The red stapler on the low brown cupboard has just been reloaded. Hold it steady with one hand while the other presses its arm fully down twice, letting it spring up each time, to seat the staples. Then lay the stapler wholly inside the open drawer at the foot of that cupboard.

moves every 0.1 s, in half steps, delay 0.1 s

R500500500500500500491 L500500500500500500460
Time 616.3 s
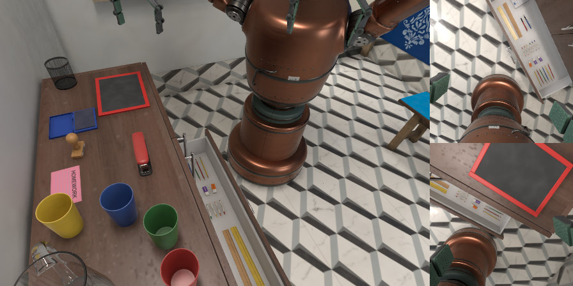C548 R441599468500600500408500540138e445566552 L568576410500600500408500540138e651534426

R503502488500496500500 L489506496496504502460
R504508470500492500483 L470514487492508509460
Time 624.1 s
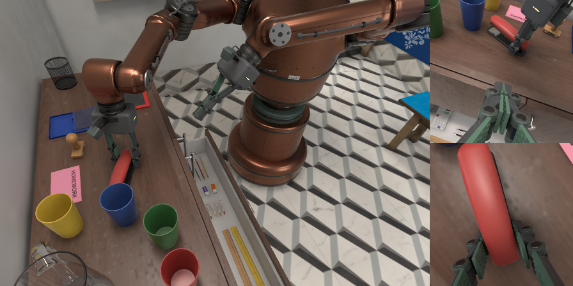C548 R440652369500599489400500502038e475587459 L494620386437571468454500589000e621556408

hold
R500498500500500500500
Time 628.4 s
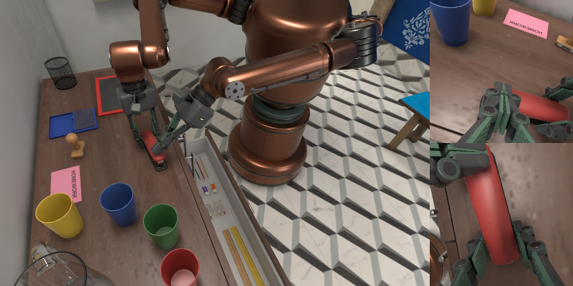C548 R452652390505599490412500452037e455574485 L465638371437571468455500589000e591581408

L499460502
L501470503
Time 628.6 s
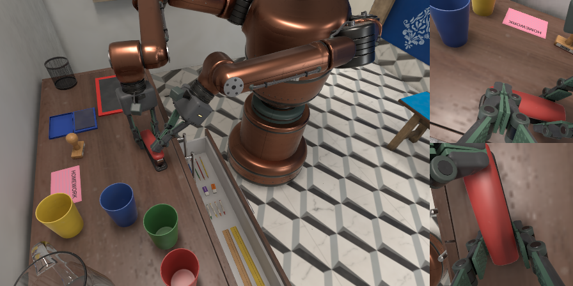C548 R452652390505599490412500452037e455574486 L464635371437571468455500589000e591579409

hold
L501502498
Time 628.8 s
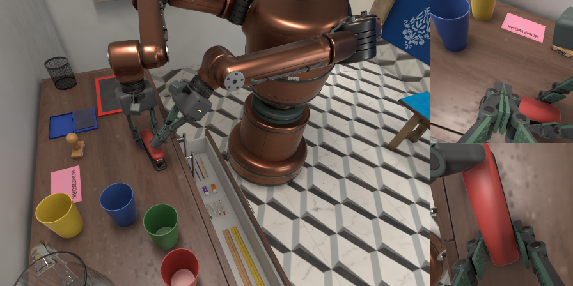C548 R452652390505599490412500452037e455574485 L464633371437571468454500589000e591578409

L500512500
L502528501
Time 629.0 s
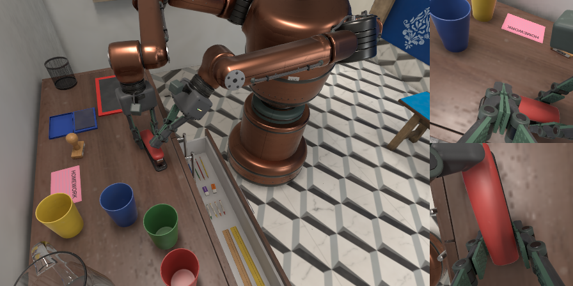C548 R452652390505599490412500452037e455574485 L464633371437571468454500589000e591578409

R502498501 L502546501
L502564501
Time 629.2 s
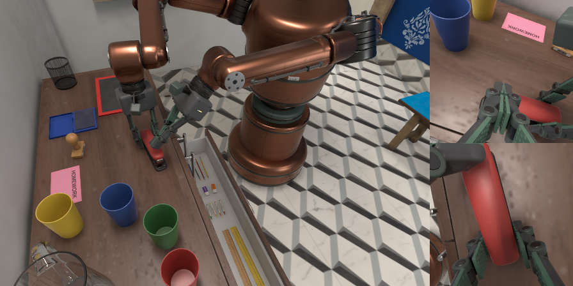C548 R452652390505599490412500452037e455574485 L465636371437571468454500589000e591579409

L502574501
L501574503
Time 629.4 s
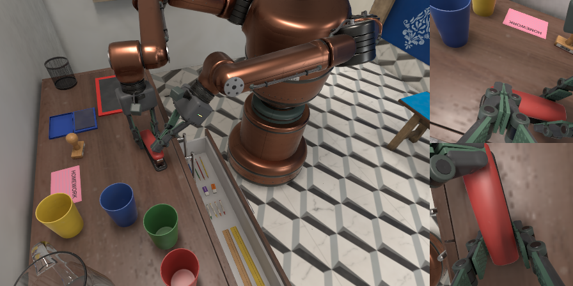C548 R452652390505599490412500452037e455574485 L465639371436570467454500589000e591580408

L501582503
R501498498 L499572506
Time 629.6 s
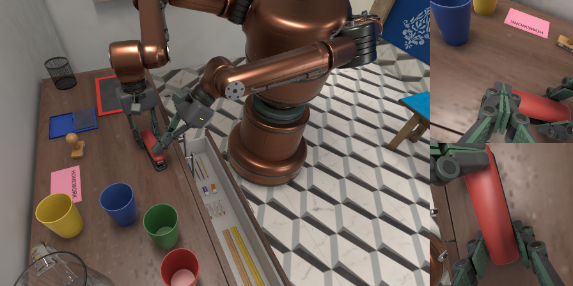C548 R452652390505599490412500453037e455574485 L465641370436569467454500589000e592582408

hold
hold
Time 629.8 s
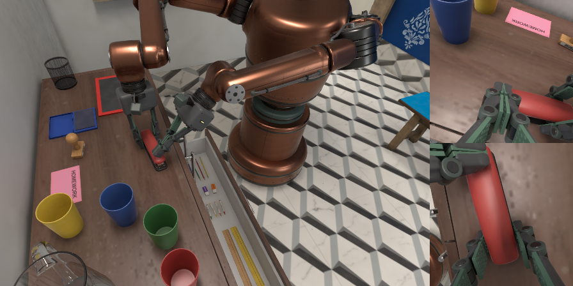C548 R452652390505599490412500453037e455574485 L465642370435568466454500589000e592582408

hold
L496520507
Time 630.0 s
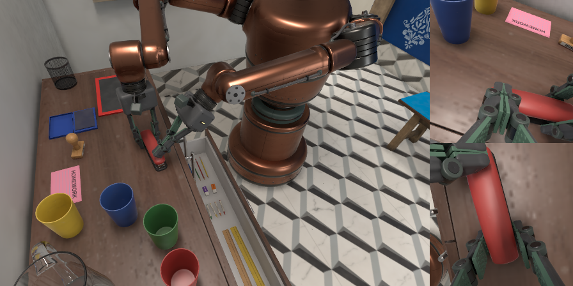C548 R452652390505599490412499453037e455574485 L465642370435568466454500589000e592582408

L496486507
L496460507
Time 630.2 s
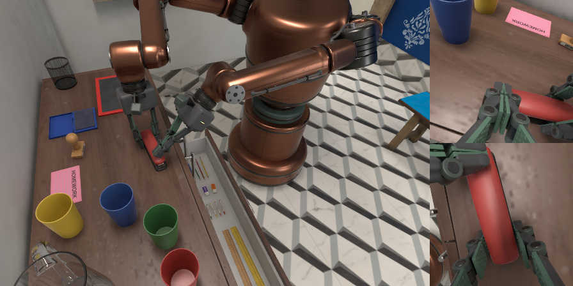C548 R452652390505599490412499453037e455574485 L465639371436569467454500589000e592581408

L500450504
R498498499 L518430497502498497500
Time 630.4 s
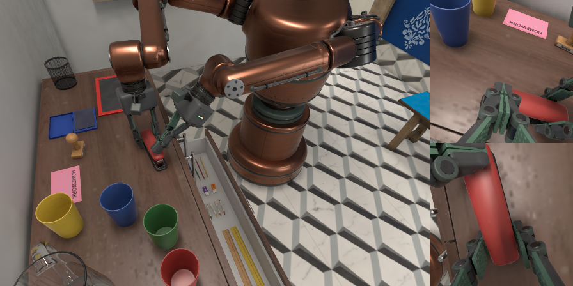C548 R452652390505599490412500452037e455574486 L465638371437571468455500589000e591580408

R500494500 L539406488500494500500
R502474501 L578408479499490502500e571426491
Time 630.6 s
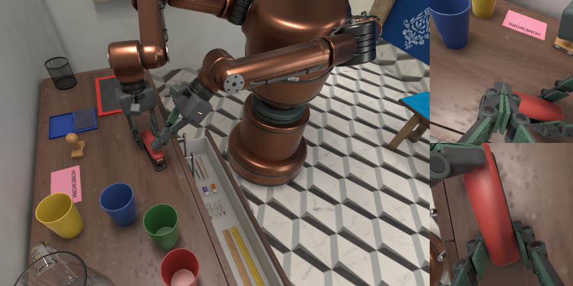C548 R451652390505599490412500452037e455574485 L466631370438571467454500589000e593577408

R510450499500502500500 L605434471500488500500e594426483
R541440489500510500500 L625460465500486500500
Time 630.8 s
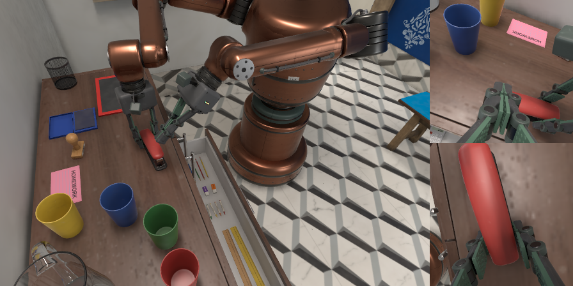C548 R452648390505599490412500452037e455573485 L476624367439571464450500587000e600571408

R580446482500518500500 L634472463500486500500
R617466474500526500500e536464475 L636474462500486500500
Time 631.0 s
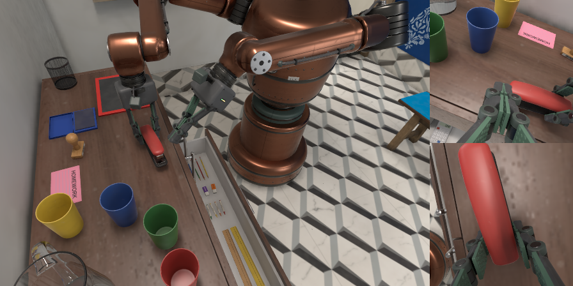C548 R456644389505599490411500455037e457571485 L484622365440570462447500585000e609566406

R637484469500530500500e544466465 L639476461501484498500
R643498466500534500500e550470458 L637474460501484498500
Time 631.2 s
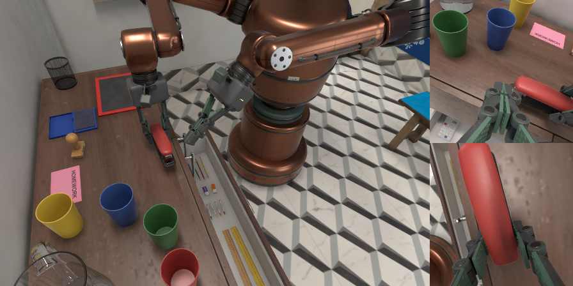C548 R469642385503599490406500465037e460568482 L497619361441570459443500582000e618562405

R646504465498534499500e555472454 L636476462503484499500
R646504465498534499500e560476449 L635474461501486498500
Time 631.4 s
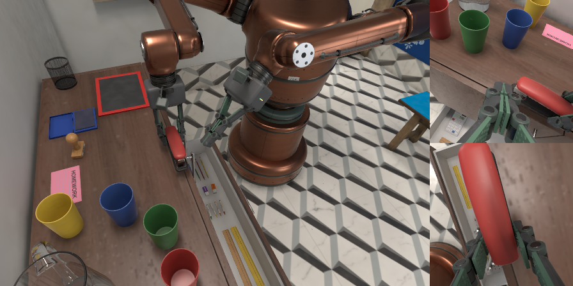C548 R481643383502599489404499474037e464566478 L507617358443570457440500580000e627559405

R647506468499534497500e565478448 L636474462501486498500
R643514471499538497500e569482446 L636474462501484498500
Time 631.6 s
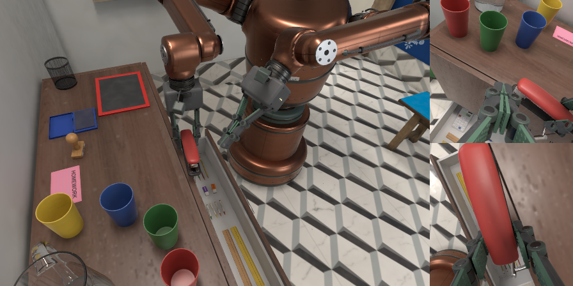C548 R492643380502599489401500483037e469564474 L518615355445570455437500578000e636558405

R637528476500542500500 L635474464501484498500
R618550489498546499500 L636476462501484498500e607490519
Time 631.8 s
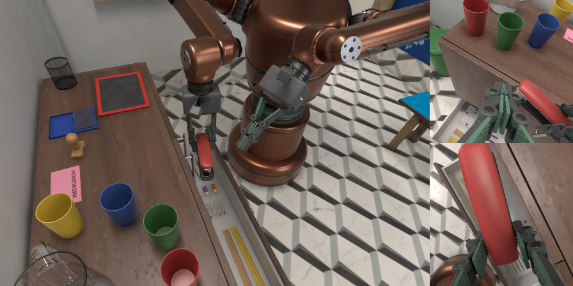C548 R503646378500599489400500494037e475562470 L529613352447570453433500575000e645557406

R597574501498548499500 L634476463501484498500e603494522
R564600517498550499500 L617478467500486500500e591494523
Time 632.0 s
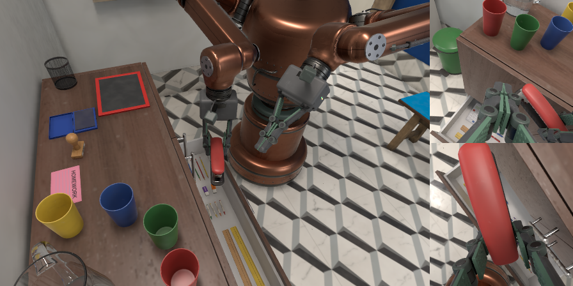C548 R509650377499599489400499504037e480562467 L537612349449571451431500572000e654556407

R538616530498552499500 L591482475500490500500
R520628537500552500500 L559488483
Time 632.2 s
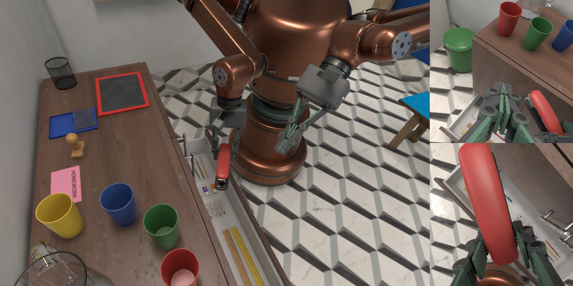C548 R513658379498599489402500518037e482563464 L545610347450570449429500570000e660556409

R510634543500552500500e508528479 L530494492501496498500
R506638545501552498500e512532472 L510496499
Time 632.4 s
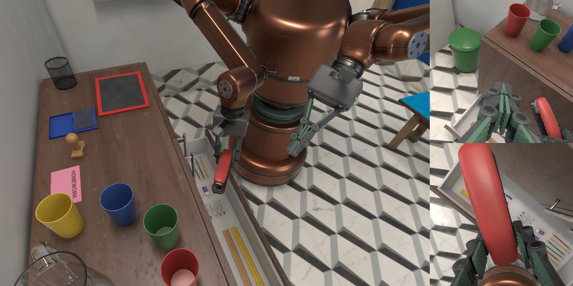C548 R514672383495599490406499535037e482565463 L549610346451571449428500569000e663556410

R504638544498552499500e515532474
R504638544498552499500e520536470
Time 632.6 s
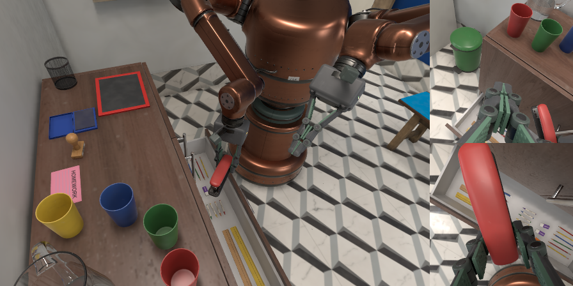C548 R514680385495599491411500545037e483568461 L549610346451571449428500569000e663556410

R506638545498552499500
R506638545500552500500
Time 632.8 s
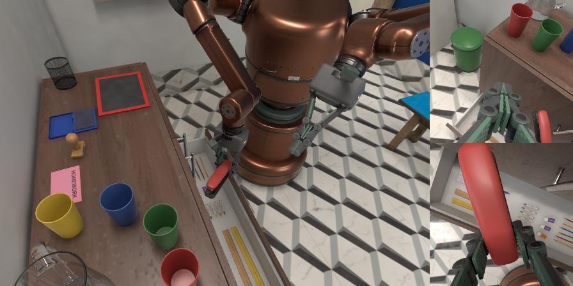C548 R515694390493599491420500560037e485571458 L549610346451571449427500569000e663556410

R504636544500552500500e513570466
R505634547500550500500e504582470
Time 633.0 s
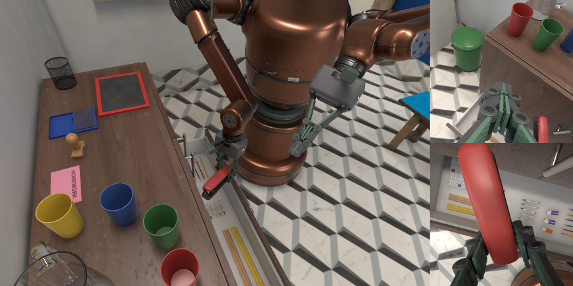C548 R515702392492599493427500568037e487576455 L549610346451571449428500569000e663556410

R506636545498550499500e488602477
R506640545498552499500e483616481
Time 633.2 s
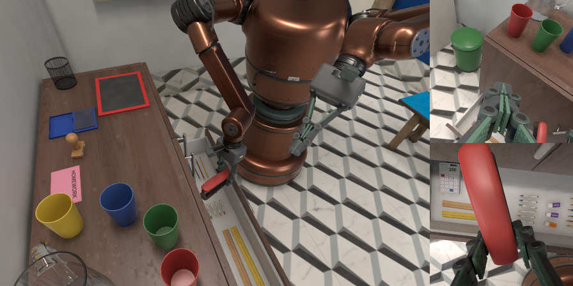C548 R516716397491599494439500580037e486583453 L549609346451571449428500569000e663556410

R504638544498550499500e483618485 L501502498
R505618538499544502500e480614495
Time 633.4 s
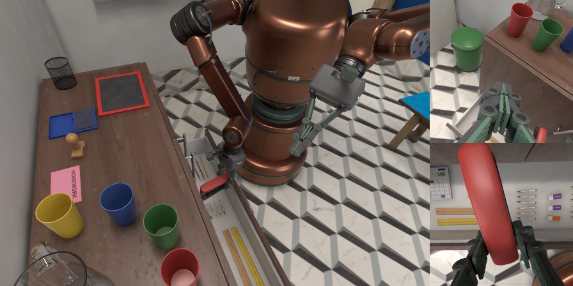C548 R516727400491599495451500587037e485593452 L549610346451571449428500569000e663556410

R504594533499536502500e481596500
R502560520499524502500
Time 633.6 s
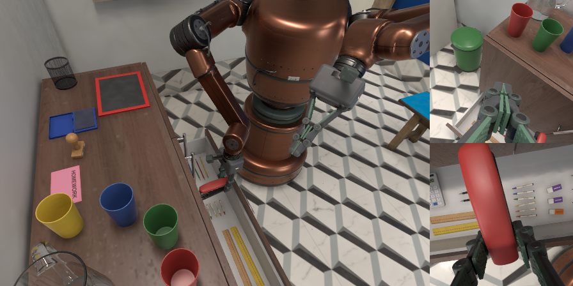C548 R517735402490599496460499592037e483602451 L549610346451571449428500569000e663556410

hold
hold
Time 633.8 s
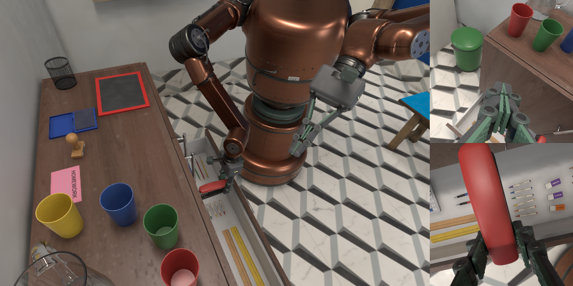C548 R517737403490599496463500593037e483605451 L549610346451571449428500569000e663556410

hold
hold
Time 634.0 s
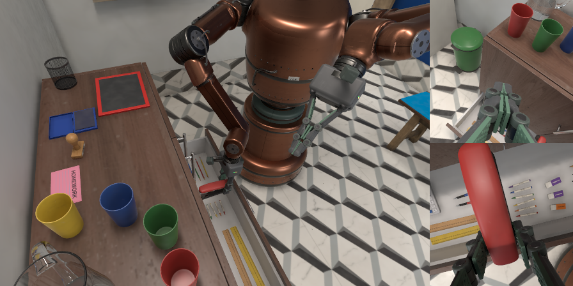C548 R517737403490599496463500593037e483606452 L549610346451571449428500569000e663556410

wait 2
L499500502
R502508501e475534511 L500510500e506530485
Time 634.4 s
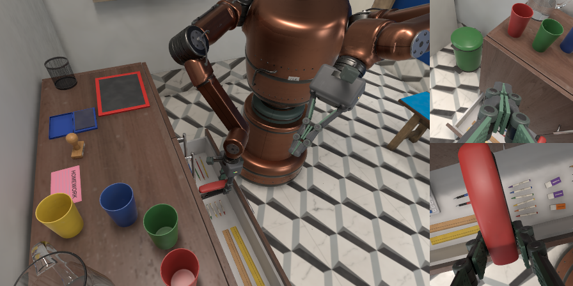C548 R517737403490599496463500593037e483606452 L549610346451571449428500569000e663556410

R501524503e451576520 L498528499e508566470
R501546503e431620527 L499550497e512602456
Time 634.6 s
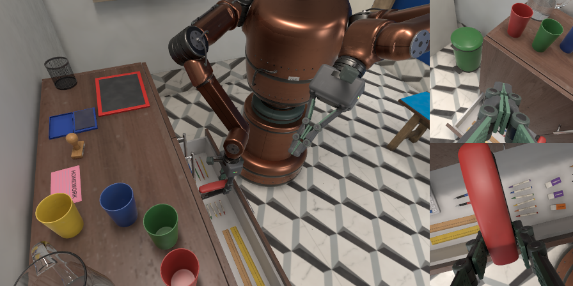C548 R517739404489599496463499593037e480610453 L549612346451571449428500569000e663559408

R499564502501500498500e427648529 L499570495503500499500e513620450
R500570500e435652527 L498572496e511622451
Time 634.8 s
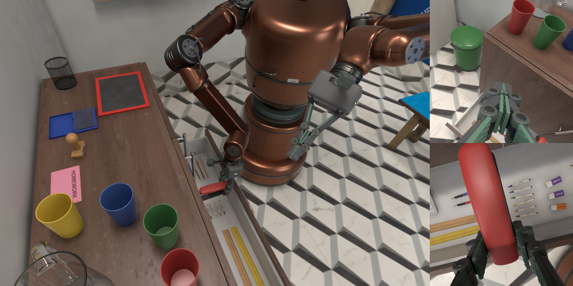C548 R517743404490599497463499593037e474621455 L549616345452571449428500569000e664568404

R500564500e446640521 L501564498e509612457
R500560500e455632517 L500560500e506606462
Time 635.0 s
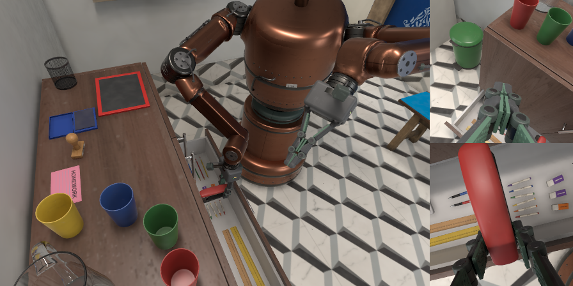C548 R517749404490599497463499593037e470633457 L549622345452572450428499569000e665578401

R498556499e460628516 L499558502e505602464
R500554500e463624515 L500556500e504598465
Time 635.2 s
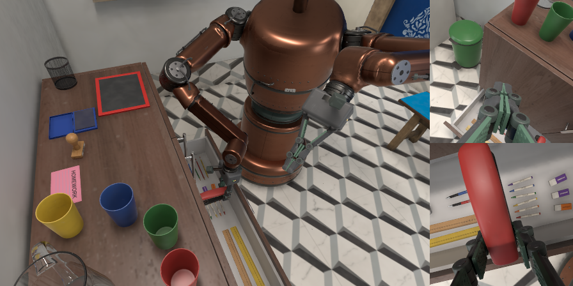C548 R517754404490599497463499593037e466643458 L549627345451572450428499569000e665586398

R500554500e468628516 L501554503e504598465
R500550500e470632519 L501550503e502598464
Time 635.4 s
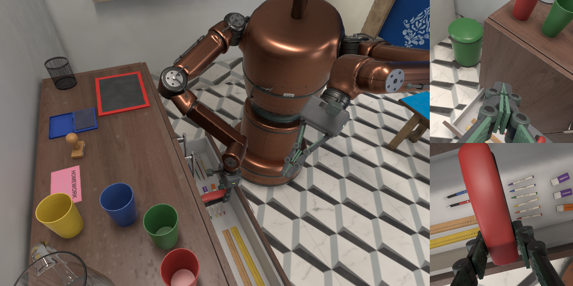C548 R517758404490599497463499593037e463652459 L549631345451572450428499569000e666593395

R498548499499500502500e474640524 L500546504e500600465
R498496499500500500500 L494500499e498496499
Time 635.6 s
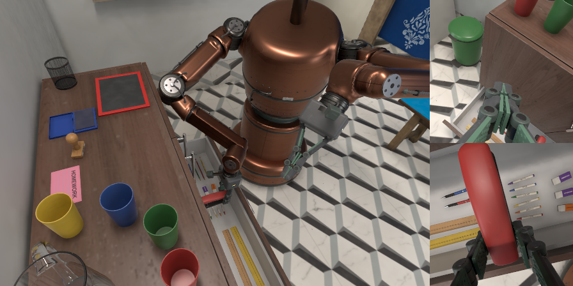C548 R518759404491600497463499593037e463656460 L550626348450569448428500569000e667597394

L493534489e490494497
hold
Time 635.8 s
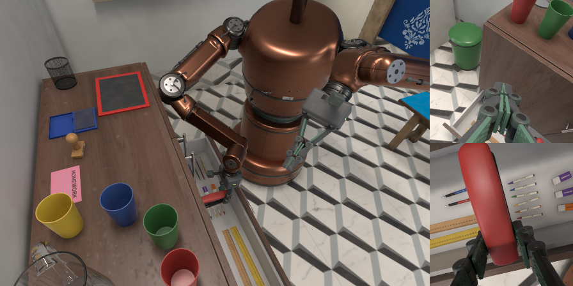C548 R517759404490599497463499593037e463655460 L549630346451571449427500569000e666596394

R502502501
hold
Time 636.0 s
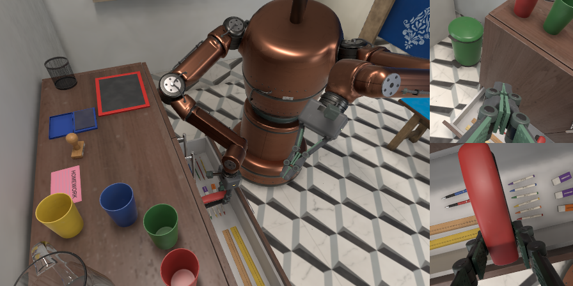C548 R517759404490600497463499593037e463655460 L549632345452572450428499569000e666596394

R502500501
R509518501497500501500
R518542501496500502500
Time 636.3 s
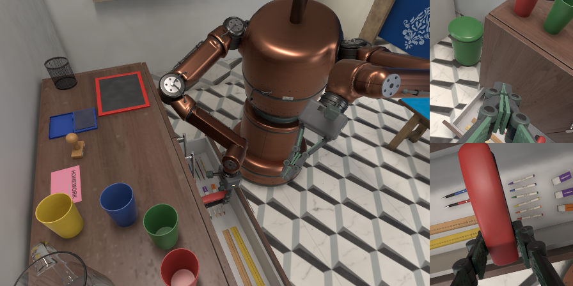C548 R517759404490600497463499593037e463655460 L549632345451572450428499569000e666596394

R518578501 L500500500
R511606497
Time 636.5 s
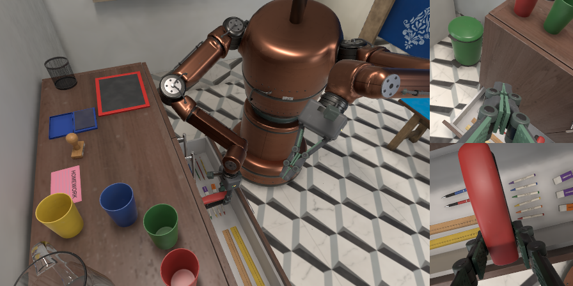C548 R518763404490599497463499593037e465659459 L549633345452572450428499569000e666596394

R495626492e540578503
R482636492497500501500e543578507
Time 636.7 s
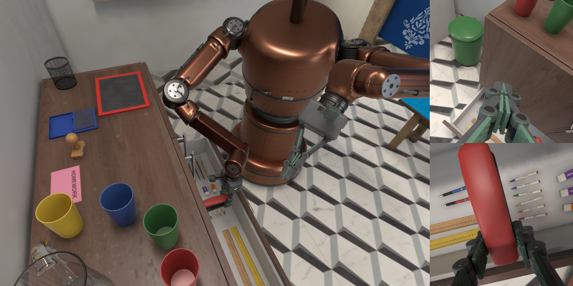C548 R519774403490599497463499593037e469665459 L549633345452572450428499569000e666596394

R471636490e543576509
R463634488e547576511
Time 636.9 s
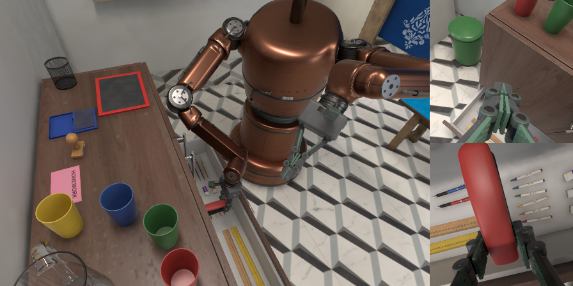C548 R518783403490599497463499593037e472671460 L549633345452572450428499569000e666596394

R458634485e556576512
R458634485e566578511
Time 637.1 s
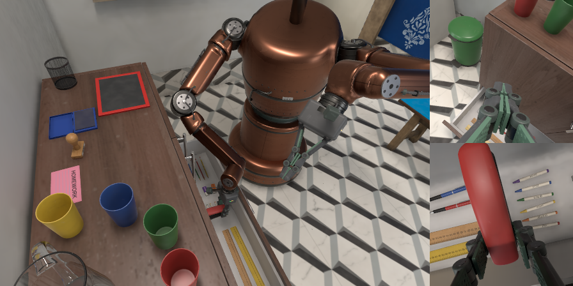C548 R515793402490599496463500593037e476677461 L549632345451572450428499569000e666596394

R464632486e577580511
R473626491e589580511
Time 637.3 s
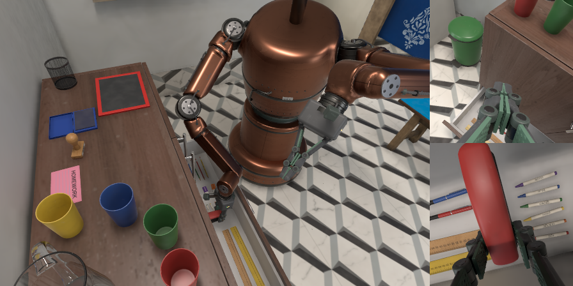C548 R512804400490599497463500593037e482683461 L549633345452572450428499569000e666596394

R482610494e591572512
R490590497e589562511
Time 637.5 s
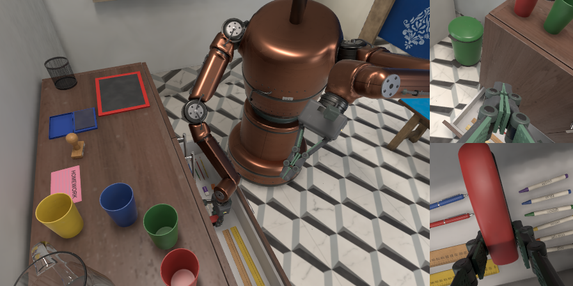C548 R509816400490599496463500593037e489690462 L549633345452572450428499569000e666596394

R495560497e571544509
R498538499e552530507
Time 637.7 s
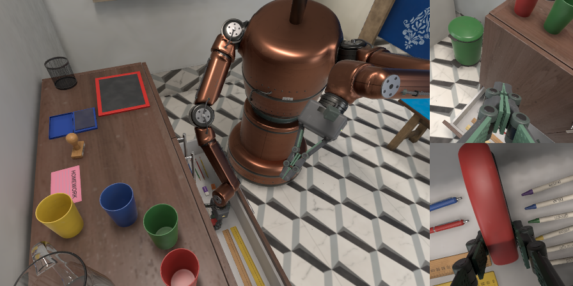C548 R509821399490599496463500593037e496694463 L549633345452572450428499569000e666596394

R498520499e530516504
Re513508501
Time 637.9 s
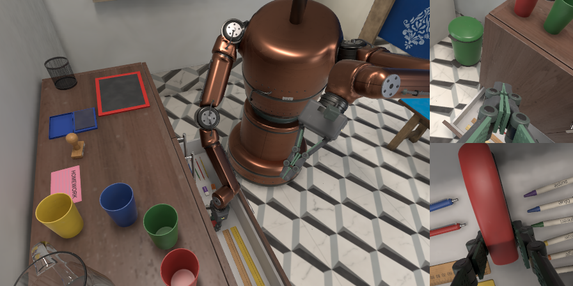C548 R509824399490599496463500593037e499695464 L549633345452572450428499569000e666596394

hold
hold
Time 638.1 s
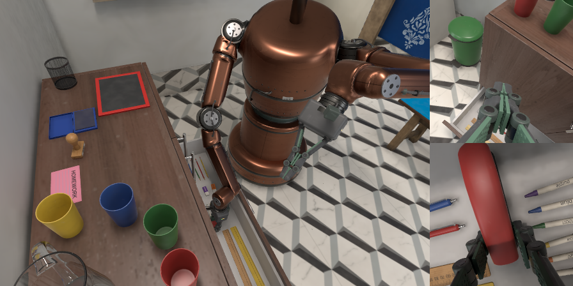C548 R509825399489599496463500593037e500695463 L549632345451572450428499569000e666596394

R500500500
R500500500500500500514
